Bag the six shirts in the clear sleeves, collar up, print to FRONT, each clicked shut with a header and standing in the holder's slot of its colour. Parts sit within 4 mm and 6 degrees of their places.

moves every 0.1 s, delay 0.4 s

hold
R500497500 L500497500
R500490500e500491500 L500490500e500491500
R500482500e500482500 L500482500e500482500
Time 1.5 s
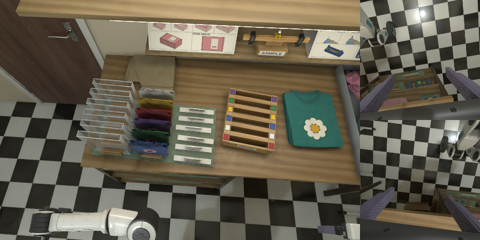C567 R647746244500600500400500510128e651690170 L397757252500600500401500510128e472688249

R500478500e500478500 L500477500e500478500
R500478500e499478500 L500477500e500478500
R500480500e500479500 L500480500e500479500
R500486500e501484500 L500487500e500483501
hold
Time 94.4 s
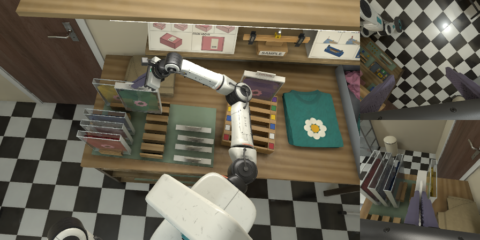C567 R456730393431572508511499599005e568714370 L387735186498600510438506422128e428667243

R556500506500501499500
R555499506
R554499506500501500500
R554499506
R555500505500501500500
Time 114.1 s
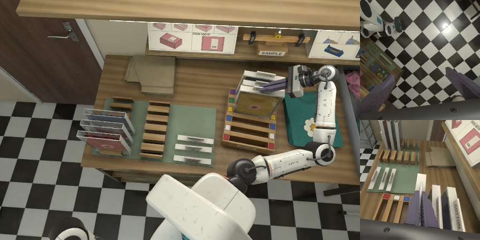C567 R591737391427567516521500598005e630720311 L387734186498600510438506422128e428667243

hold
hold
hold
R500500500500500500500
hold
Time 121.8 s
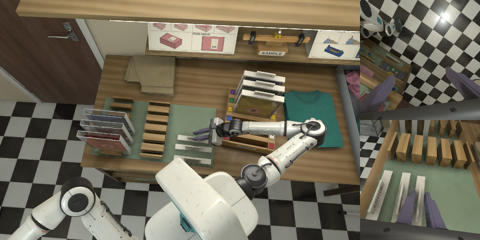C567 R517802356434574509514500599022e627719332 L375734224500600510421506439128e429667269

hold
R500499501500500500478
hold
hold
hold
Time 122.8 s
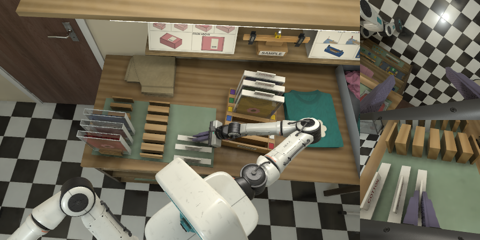C567 R517807356434574509514500599005e625720334 L375734224500600510421506439128e429667269

R499479500
R495466500
R488457502
R476457503
R465461504499500500500
R460463505
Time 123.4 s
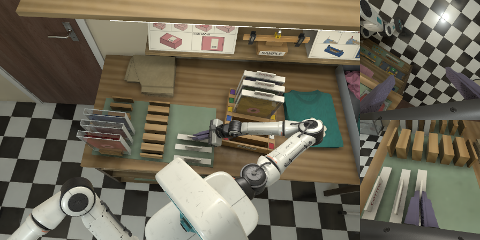C567 R516795356434574510514500599005e628718332 L375734224500600510421506439128e429667269

R459463506e469497533
R459463506e466493532
R460464505e463491528
R460464505e463488525
R459463505501499501500
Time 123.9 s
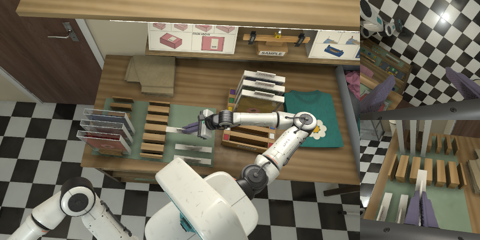C567 R498776359434575509514501599005e617718344 L375734224500600510421506439128e429667269

R459463504
R459464504
R458467505500500500500
R455470506
R451476506
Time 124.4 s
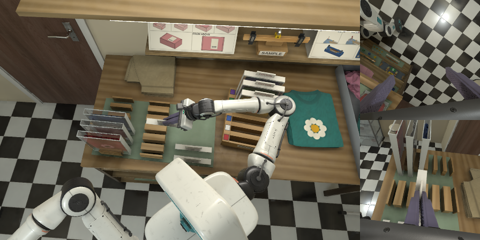C567 R475755362434575508513500599005e595711358 L375734224500600510421506439128e429668269

R449484505
R448492506e450490500
R447498507501499501500
R446502507
R446504506
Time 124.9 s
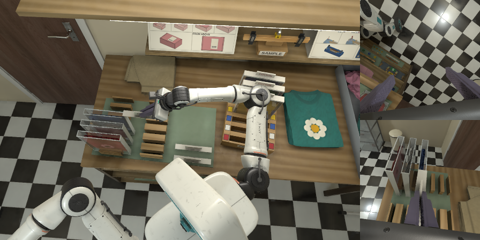C567 R447741365435575508512501599005e568703364 L375734224500600510421506439128e429668269

R447504506
R450505506
R462506506
R475507505
R488505503
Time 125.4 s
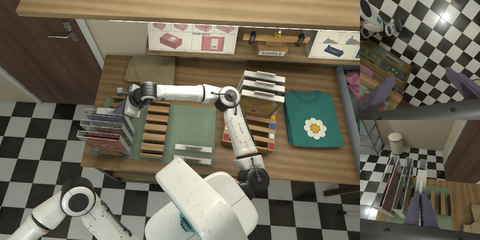C567 R417742368435575507511501599005e538703359 L375734224500600510421506439128e429668269

hold
hold
hold
R500501501500500501500
R500503502
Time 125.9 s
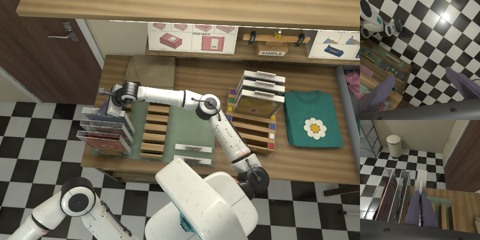C567 R407744369434575508511500599005e526705354 L375734224500600510421506439128e429668269

R500506501
R500509500
R499513500
R499517501
R498520501
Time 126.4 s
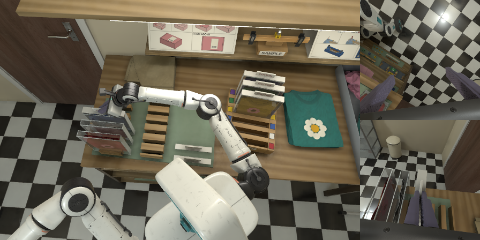C567 R407746370433574508511500599005e526706354 L375734224500600510421506439128e429668269

R498525501
R498525501
hold
hold
R498518501
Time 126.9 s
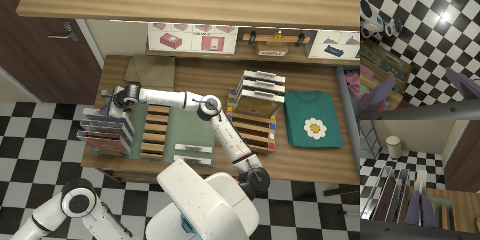C567 R407748369432573508511500599005e526707355 L376734223500599510421506439128e429667269

R498508501499500498500
R499490501
R499470501500500499500
R502453499500500501500
R508456498
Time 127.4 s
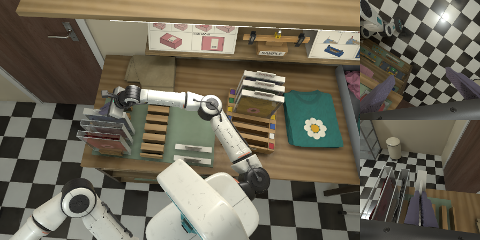C567 R407748370432573508511500599005e527708355 L375734223500600510421506439128e429668269

R522473499
R536489499500500501500
R547496501500500501500
R553498502
R554499502500500500500e554500513
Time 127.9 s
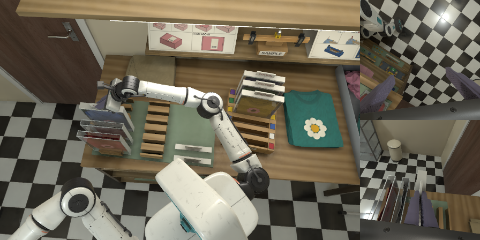C567 R411731369432573508511500599005e530699355 L375734224500600510421506439128e429668269

R554500503500501500500e554499508
R555500503
R555500503
R555500503499501499500
R555500503
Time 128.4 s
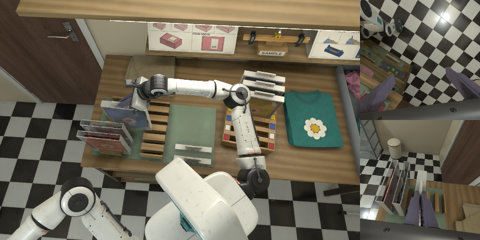C567 R442730371431572509513500599005e559699363 L375734224500600510421506439128e429667269

R555500503500501500500
R555500503
R555500503
R554500503
R554500503500501500500
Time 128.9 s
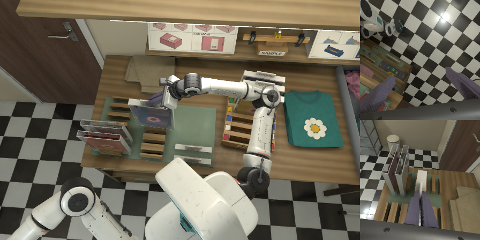C567 R473730372432572510515500599005e588704360 L375734224500600510421506439128e429667269

R555499503
R555499503499501499500
R555499503
R554500504500501499500
R555500504500501499500
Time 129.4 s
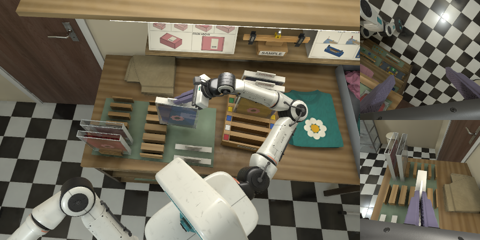C567 R503729374432572511516500599005e613710347 L375734224500600510421506439128e429667269

R555499504500501499500
R555498504500501499500
R554499504499501498500e515511473
R554499504e511512476
R554499504500501499500e511511476
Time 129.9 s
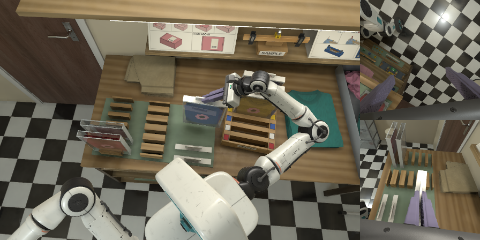C567 R533729376433573512518500598005e630715329 L375734224500600510421506439128e429667269

R555499504e509509478
R555499504500501499500
R553498504500501499500
R551499502499501498500
R547500499
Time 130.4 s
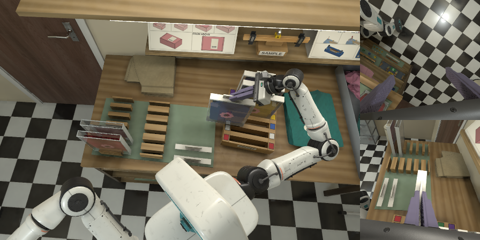C567 R561729377435574513520500598005e636721315 L375734224500600510421506439128e429667269

R534500498
R521500498500501499500
R509500499
R502499500500500499500
R500499500
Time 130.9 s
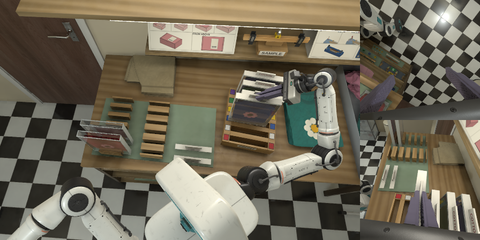C567 R586729377436576513521501598005e638722308 L375734224500600510421506439128e429667269

hold
hold
R500500500
R499502500
R498506500e500505498
R497509500
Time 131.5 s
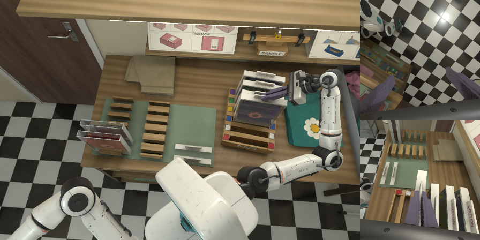C567 R589729377437577513521500598005e639722308 L375734224500600510421506439128e429667269

R498511500
R500513500500500501500
R505518499501500503500
R510522498502500505500
R509521497501500505500
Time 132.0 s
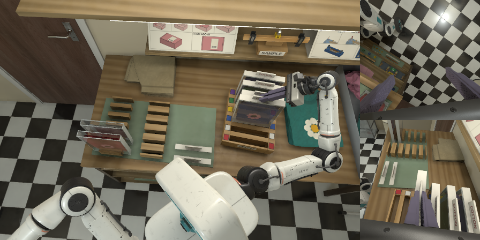C567 R588734377437577514521500598005e639724306 L375734224500600510421506439128e429667269

R506516498
R503508499500500501500
hold
R501501500
hold
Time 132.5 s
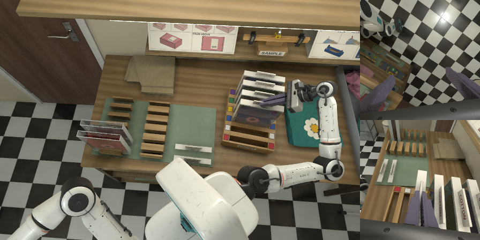C567 R592744376433572515521500598005e640727299 L375734224500600510421506439128e429667269

R500500500
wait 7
R500499500500500500517
R500500500
hold
hold
hold
R497498501
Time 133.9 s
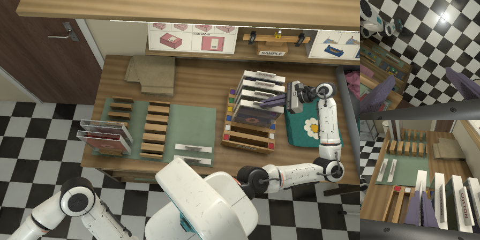C567 R592744376433572515521500598005e640727298 L375734224500600510421506439128e429667269

R493494501
R484487502
R473479503
R462481501500500501500
R453490497500499502500
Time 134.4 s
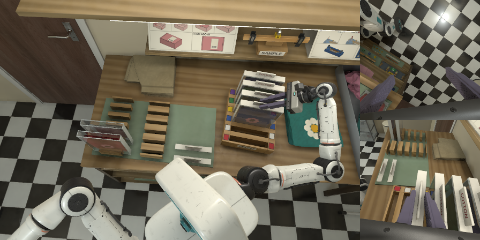C567 R590743377433572515521500598022e640727299 L375734224500600510421506439128e429667269

R449498493e498499509
R449504492500499502500e498502508
R450510492501498502500
R452516492501498502500
R453521493500499502500
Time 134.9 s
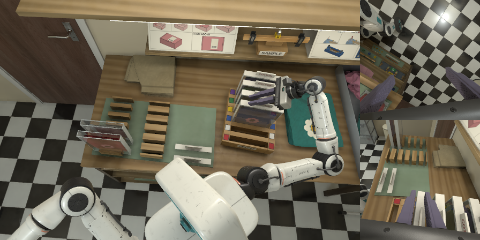C567 R571736376432572514521500598022e639724305 L375734224500600510421506439128e429667269

R455525493500499502500
R456526493501498502500
R456526493501499502500
R455527494500499502500
R456527494500499502500
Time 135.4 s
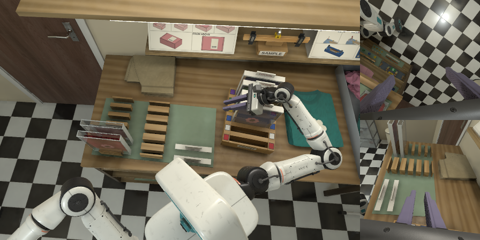C567 R544744372430570513518500598022e638722311 L375734224500600510421506439128e429667269

R456527494501499502500
R456527493501499502500
R456527494501499502500
R456527495501499502500
R458525494
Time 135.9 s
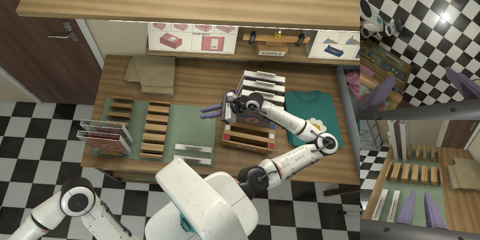C567 R517760368427567511515500599022e632717325 L375734224500600510421506439128e429667269

R460524494500499501500e468500534
R469520496500499501500e472499527
R480512499501500501500
R490506500
R497503500
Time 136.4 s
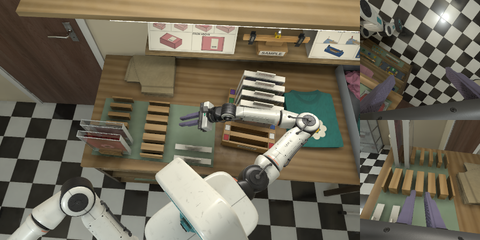C567 R493774364425565509513501599022e616717345 L375734224500600510421506439128e429667269

hold
R500500501
hold
hold
B499500500
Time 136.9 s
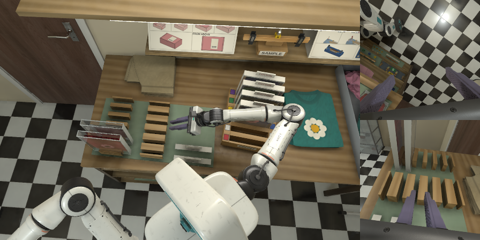C567 R487778364424564510512500599022e611717349 L375734224500600510421506439128e429667269

B491500500
B477500500
B462500499
B451500499
B445500499
B444500499
B447500499
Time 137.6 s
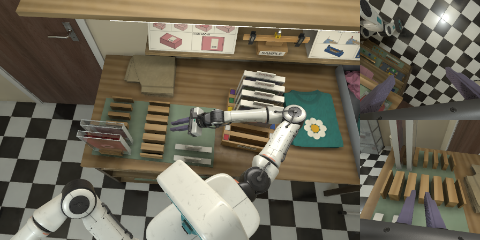C567 R490778359424565509512500599022e616717341 L378735219501600509421506439128e434667262

B454500500
B465500500
B479500500
hold
hold
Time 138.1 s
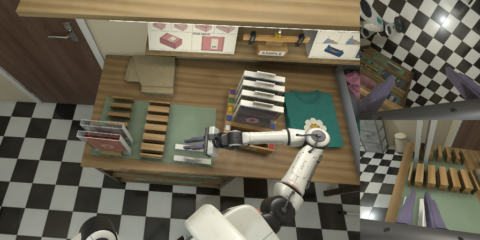C567 R509778332424564510513500599022e633717317 L397734192500600510421506439128e451667237

hold
hold
hold
hold
hold
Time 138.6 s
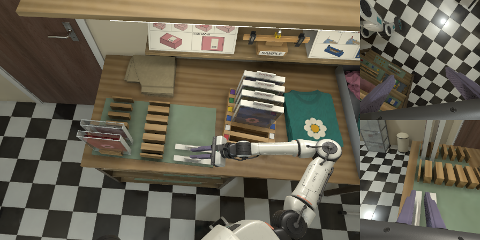C567 R512778328424564510513500599022e636717312 L399735188500600510421506439128e454667233

R500509500
R500520500
R499533500
R499540500500499500500
R499535500
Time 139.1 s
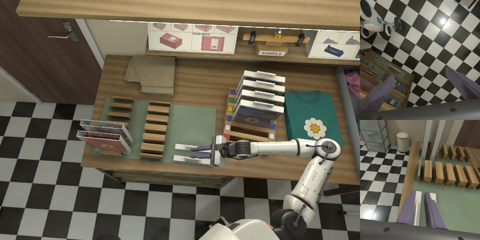C567 R512779328424564510513500599022e635718313 L399734188500600510421506439128e454667233

R500524500
R500512500
hold
R500500500
hold
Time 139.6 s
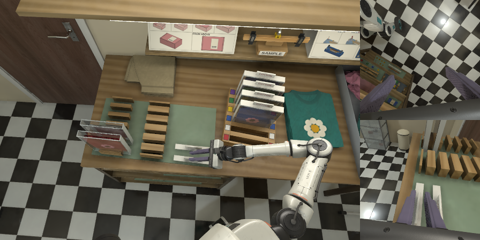C567 R511796327424564509512500599022e631724315 L399734188500600510421506439128e454667233

R500501500
R500508501
R500516501
R500520500
R500519500
R500512500
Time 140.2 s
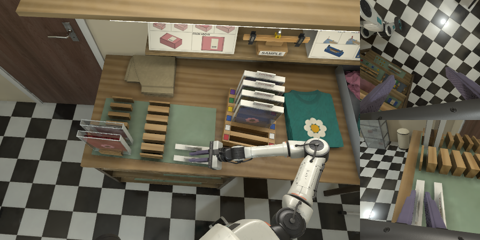C567 R511799328424564509512500599022e631725315 L399734188500600510421506439128e454667233

hold
hold
R501500500500500500478
hold
hold
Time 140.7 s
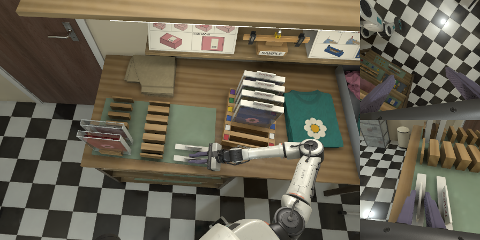C567 R511807328424564509512500599022e629729316 L399734188500600510421506439128e454667233

hold
hold
hold
hold
hold
hold
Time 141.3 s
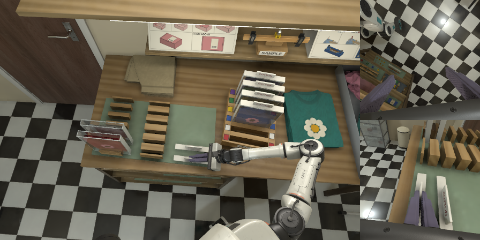C567 R511807328424564509512500599005e629729315 L399734188500600510421506439128e454667233

R500500501
hold
R499500501
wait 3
R500493500
R500484499e501488501
R498470499
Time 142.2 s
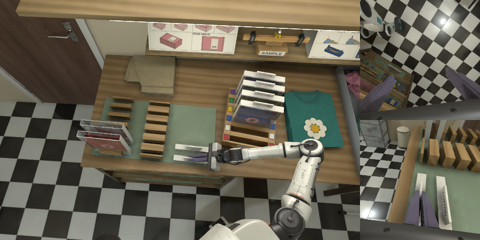C567 R511807328424564509512500599005e629729316 L399734188500600510421506439128e454667233

R493459500
R481457500
R470460500
R463463501
R461463501e468487516
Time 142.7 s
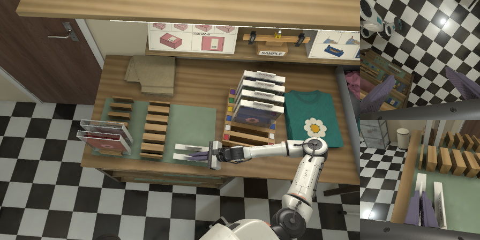C567 R510794328424564509512500599005e630722316 L399734188500600510421506439128e454667233

R461463501e465484515 Le500500500
R460463502e465483512
R460464501 Le500500500
R461463501
R461463501
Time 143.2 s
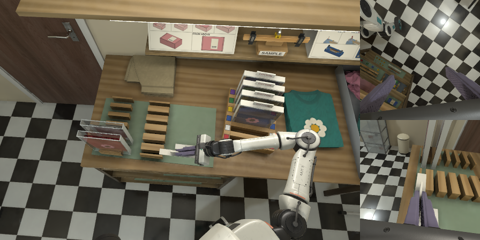C567 R488771329424565509512500599005e615716324 L399735188500600510421506439128e454667233

R461465501
R460465501500499501500
R458466501
R455472502
R452478502
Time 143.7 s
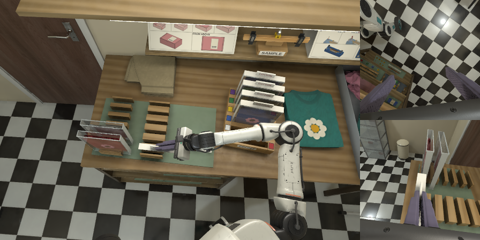C567 R466751329424565509512500599005e594705327 L399735188500600510421506439128e454667233

R450486503
R449493503
R450498503
R454501503
R467504503
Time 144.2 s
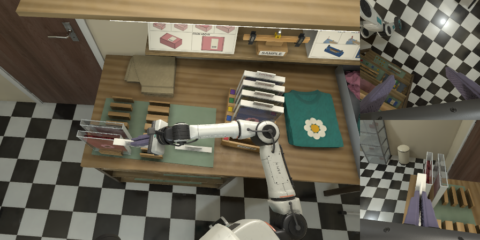C567 R443739330424565508510501599005e569701324 L399734188500600510421506439128e454667233

R481505503
R492504503
hold
hold
hold
